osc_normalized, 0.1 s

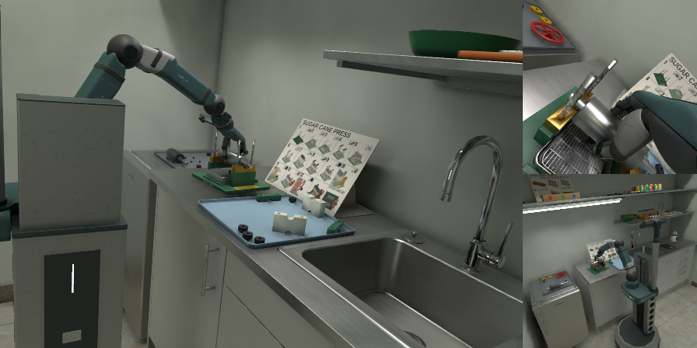R 171 -594 1004, 0 0 -100, 16 -99 0, 40, tips 15 18 124, 21 73 125, 5 73 126. Base. Camera -1246 135 1371, 83 -50 -25, -49 -86 12

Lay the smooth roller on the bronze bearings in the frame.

[-0.002, 0.001, -0.019, 0.000, 0.000, 0.000, 0.47, 0.000, 0.000, 0.000, 0.000, 0.000, 0.000, 0.000, 0.000, 0.000, 0.000, 0.000, 0.000]
